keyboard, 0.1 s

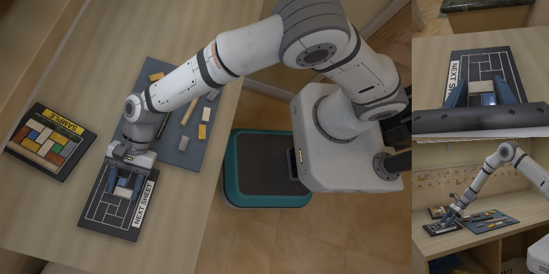R -98 698 81, -21 62 -76, -96 0 26, 51. Camera 733, 15 94 32, 99 -16 0

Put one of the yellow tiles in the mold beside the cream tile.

> r3 w1 z8
